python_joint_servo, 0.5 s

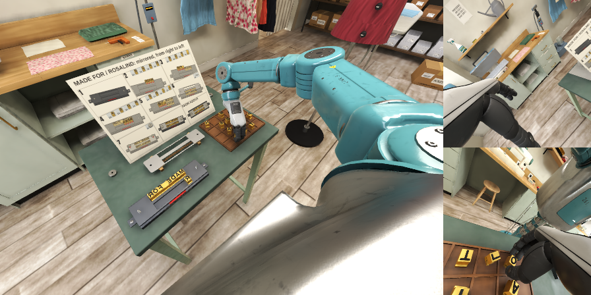R joints 85 48 -100 64 116 -98 -140, 436 -367 33, 0 0 -100, -90 45 0, 21, tips 15 28 124, 24 65 125, 6 64 125. L joints 104 56 -51 94 75 -105 30, 504 353 420, 0 0 -100, -100 0 0, 96, tips 15 12 123, 21 -106 124, 4 -106 125. Torso joints 331. Base. Head -38 52. Camera 119 -46 519, 49 -38 -79, -61 -79 0
right.servo_j([1.485, 0.836, -1.750, 1.109, 2.022, -1.718, -2.444])
right.gripper.move(0.021)
right.move_thumb(0.015, 0.028, 0.124)
right.move_index(0.024, 0.065, 0.125)
right.move_middle(0.006, 0.064, 0.125)
left.servo_j([1.818, 0.983, -0.884, 1.638, 1.307, -1.833, 0.525])
left.gripper.move(0.096)
left.move_thumb(0.015, 0.012, 0.123)
left.move_index(0.021, -0.106, 0.124)
left.move_middle(0.004, -0.106, 0.125)
torso.move(0.331)
base.move(0.000, 0.000, 0.000)
head.move(-0.660, 0.906)

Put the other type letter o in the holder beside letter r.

right.servo_j([1.480, 0.833, -1.750, 1.103, 2.020, -1.716, -2.449])
right.gripper.move(0.000)
right.move_thumb(0.015, 0.033, 0.123)
right.move_index(0.023, 0.060, 0.125)
right.move_middle(0.006, 0.060, 0.125)
head.move(-0.658, 0.905)
